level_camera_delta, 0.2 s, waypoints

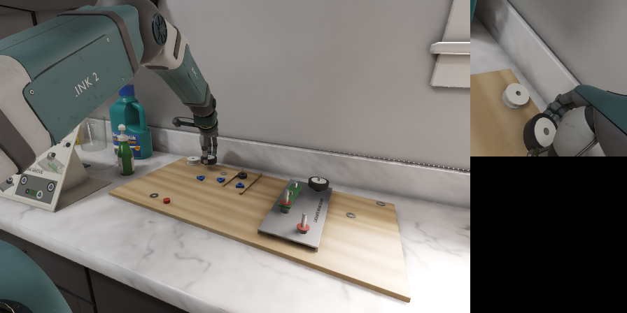R -84 306 838, 0 100 0, 19 0 98, 52, tips 15 12 124, 24 79 125, 6 79 125. Base. Camera 362, 1 34 94, 100 -3 0

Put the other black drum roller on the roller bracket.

R508461487500502500485t501510499i499494499m500494499 B500500500
